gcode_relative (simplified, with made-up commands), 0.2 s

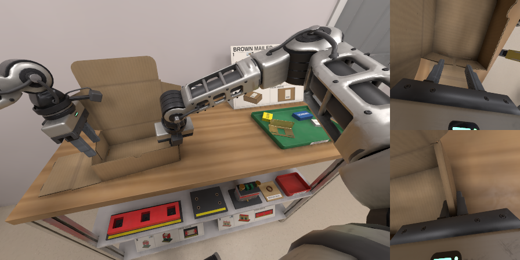R 482 -100 871, 37 -2 -93, -6 -100 0, 10. L 500 141 933, 0 -14 -99, -100 7 -1, 51. Base. Head -22 40. Camera 115 -32 1235, 71 -29 -64, -38 -93 0

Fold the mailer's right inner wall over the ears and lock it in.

T1 G91 G1 X0.3 Y-0.4 Z-0.1 A0.0 B0.0 C0.0 S7.8
T2 G91 G1 X0.0 Y0.0 Z0.0 A0.0 B0.0 C0.0 S50.5
